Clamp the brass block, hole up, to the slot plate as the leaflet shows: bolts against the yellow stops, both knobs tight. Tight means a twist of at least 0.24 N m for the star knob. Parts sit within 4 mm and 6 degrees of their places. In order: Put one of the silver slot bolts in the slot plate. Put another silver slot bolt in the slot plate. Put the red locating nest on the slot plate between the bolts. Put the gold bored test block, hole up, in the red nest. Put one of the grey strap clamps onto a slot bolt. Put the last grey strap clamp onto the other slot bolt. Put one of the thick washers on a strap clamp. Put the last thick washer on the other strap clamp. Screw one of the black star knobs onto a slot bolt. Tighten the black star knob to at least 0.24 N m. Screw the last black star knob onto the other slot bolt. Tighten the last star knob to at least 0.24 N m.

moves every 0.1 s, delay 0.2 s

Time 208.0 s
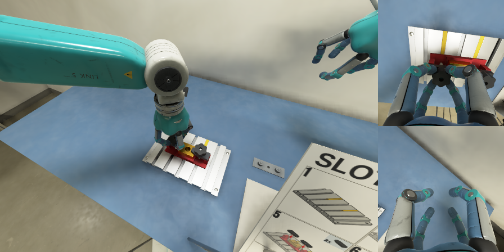C552 R583543328505586550588519457043t500472623i528500623m500528623r472500623e637464268 L491583302500600499594500535026t500521622i520500622m500481622r480500623e426507280 E494552

Li466499476r535499475
Li466499476r535499475
hold
L500498499500502500500t500482491i473499484m500527484r528499483
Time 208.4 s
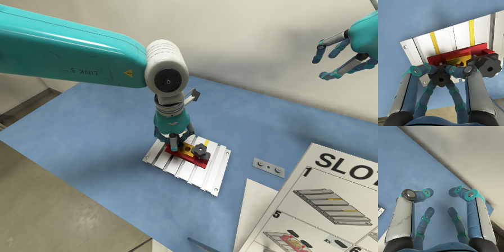C552 R583543328505586550588519457043t500472623i528500623m500528623r472500623e637464268 L490583302500600499600500509025t500520622i519500622m500481622r481500622e426505281 E494552

Lt500494498i490500496m500510496r511500496
Lt500501500i501500500m500499500r499500500
Lt500502500i502500500m500498500r498500500
Lt500503500i503500500m500497500r497500500
Lt500503500i503500500m500497500r497500500
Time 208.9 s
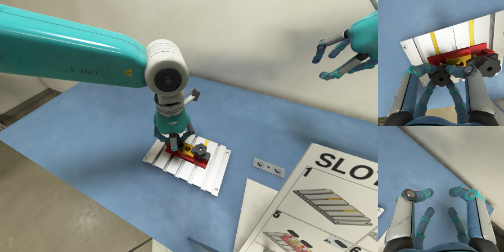C552 R583543328505586550588519457043t500472623i528500623m500528623r472500623e637464268 L490582302500600499600500509029t500522623i521500623m500480623r479500623e426504281 E494552

L500499500t500505500i506500500m500494500r494500500
Lt500503500i505500500
hold
Lt500501500
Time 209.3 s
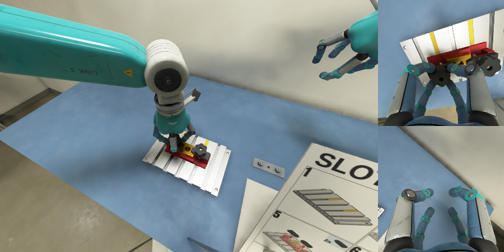C552 R583543328505586550588519457043t500472623i528500623m500528623r472500623e637464268 L490583303500600499600500508038t500527623i526500623m500475623r475500623e426504281 E494552

Lm500498500
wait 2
L500494499
L500487499
L500477500
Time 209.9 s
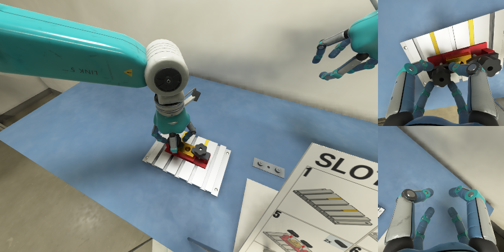C552 R583543328505586550588519457043t500472623i528500623m500528623r472500623e637464268 L490582302500600499600500508043t500528623i528500623m500472623r472500623e426504281 E494552

L500469500
L500465500
L500466499
L499473499
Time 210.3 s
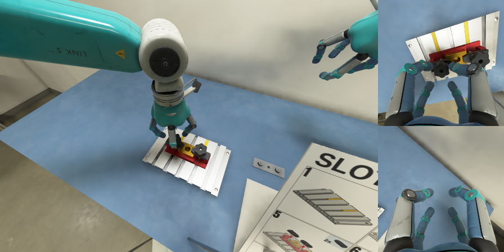C552 R583543328505586550588519457043t500472623i528500623m500528623r472500623e637464268 L491572303500600499600500508043t500528623i528500623m500471623r472500623e423498284 E494552

L500483499
L500492500
hold
L500499499
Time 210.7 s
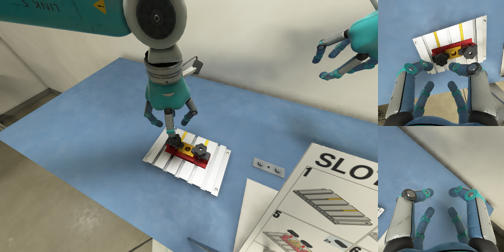C552 R583543328505586550588519457043t500472623i528500623m500528623r472500623e637464268 L490563302500600499600500508043t500528623i528500623m500471623r472500623e422494286 E494552

hold
hold
hold
hold
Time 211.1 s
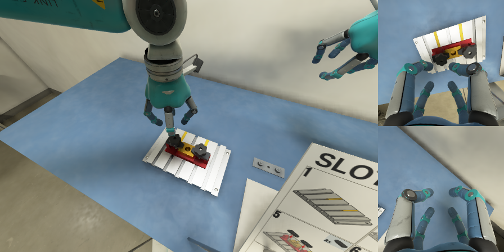C552 R583543328505586550588519457043t500472623i528500623m500528623r472500623e637464268 L490563302500600499600500508043t500528623i528500623m500471623r472500623e422494286 E494552

hold
hold
hold
hold
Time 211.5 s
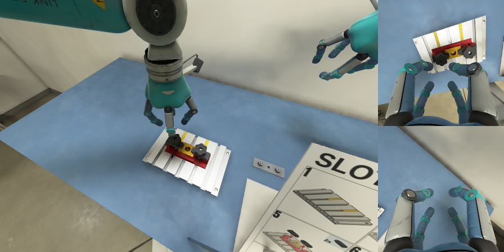C552 R583543328505586550588519457043t500472623i528500623m500528623r472500623e637464268 L490563302500600499600500508043t500528623i528500623m500471623r472500623e422494286 E494552

done
